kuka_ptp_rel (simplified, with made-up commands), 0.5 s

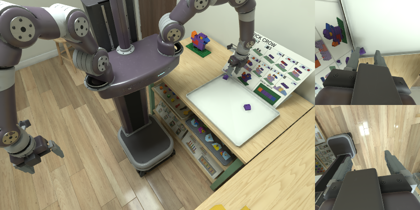R joints 60 11 42 93 0 34 -60, 238 -498 236, 0 0 -100, 0 -100 0, 94. L joints 65 39 37 81 -2 24 -80, 229 552 110, -1 0 -100, -28 -96 0, 43. Torso joints 796. Base. Camera 654 -273 866, -51 32 -80, 55 83 -2

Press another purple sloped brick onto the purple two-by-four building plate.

L: PTP_REL {A1 -14.47, A2 10.59, A3 -4.36, A4 -10.55, A5 0.07, A6 4.48, A7 8.18}
